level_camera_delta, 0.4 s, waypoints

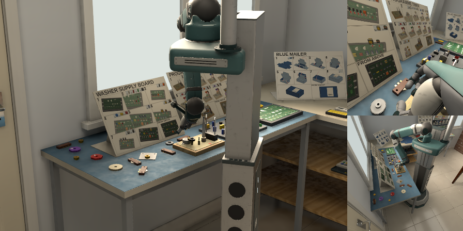R 27 778 2187, -47 85 24, 45 0 89, 16, tips 17 25 107, 17 69 108, 7 44 74. Base. Camera 1625, 0 31 95, 100 1 0

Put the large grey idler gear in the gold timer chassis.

R471524509500500500512t499492500i499508500m500500500 B500500500
